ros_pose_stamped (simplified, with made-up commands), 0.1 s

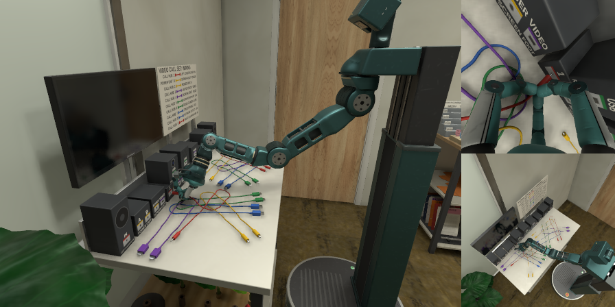R 708 196 30, 61 -3 -80, 35 -89 30, 1, tips 0 -10 137, 5 3 135, -9 5 138. Base. Camera 298 1028 535, 22 -91 -35, -97 -23 -1
pose: {position: {x: 0.7084, y: 0.1956, z: 0.0302}, orientation: {x: 0.921, y: 0.221, z: 0.307, w: 0.091}}
gripper: {position: 0.0005}
thumb: {thumb_x: 0.0000, thumb_y: -0.0101, thumb_z: 0.1374}
index: {index_x: 0.0049, index_y: 0.0028, index_z: 0.1347}
middle: {middle_x: -0.0085, middle_y: 0.0049, middle_z: 0.1379}
base: {forward: 0.0000, left: 0.0000, turn_left: 0.000}

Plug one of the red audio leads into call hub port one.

pose: {position: {x: 0.7155, y: 0.1950, z: 0.0311}, orientation: {x: 0.921, y: 0.220, z: 0.308, w: 0.091}}
gripper: {position: 0.0066}
thumb: {thumb_x: 0.0000, thumb_y: 0.0058, thumb_z: 0.1234}
index: {index_x: -0.0119, index_y: -0.0070, index_z: 0.1187}
middle: {middle_x: 0.0136, middle_y: -0.0081, middle_z: 0.1168}
